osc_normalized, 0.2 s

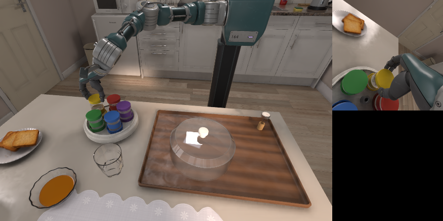R 556 -617 129, -1 -2 -100, -23 -97 2, 52, tips 15 12 124, 24 78 125, 6 80 125, -10 43 56, -22 42 51. Base. Camera 1086 -240 529, -76 -12 -63, -14 99 -2

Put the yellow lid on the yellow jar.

[0.003, -0.011, -0.042, -0.011, -0.021, 0.000, 0.22, 0.000, 0.000, 0.000, 0.000, 0.000, 0.000, 0.000, 0.000, 0.000, 0.000, 0.000, 0.000, 0.000, 0.000, 0.000, 0.000, 0.000, 0.000]
